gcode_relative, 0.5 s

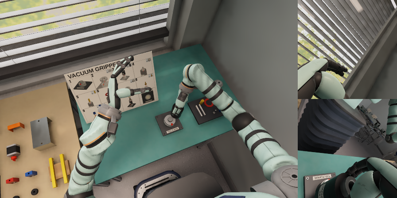R 445 -157 146, 0 0 -100, -62 78 0, 50, tips 13 7 105, 18 68 105, 4 70 105. L 447 44 539, 15 -98 12, -93 -18 -31, 81, tips 13 10 103, 18 -89 104, 3 -89 105. Base. Camera 182 134 953, 40 -19 -90, -35 -93 4

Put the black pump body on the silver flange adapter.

T1 G91 G1 X-9.1 Y31.5 Z-6.9 A-0.2 B0.0 C5.6 S35.1
T2 G91 G1 X-0.1 Y0.8 Z0.0
